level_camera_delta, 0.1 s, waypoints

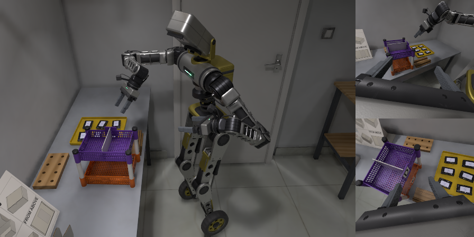R -298 773 1244, -53 78 -33, -52 1 86, 70. L 41 726 1030, -84 27 47, 51 14 85, 110. Base. Camera 1070, 0 56 83, 100 1 0

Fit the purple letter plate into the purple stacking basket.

R507497518499483502505 L500500500 B500500500
